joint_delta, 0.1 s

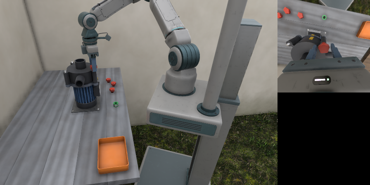R joints 48 45 78 114 -50 65 -169, 497 60 1023, 0 0 -100, -65 76 0, 47. Torso joints 561. Base. Camera 30 814 1401, 24 -82 -52, -96 -29 2

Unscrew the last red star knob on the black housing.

R485461461498540469667500
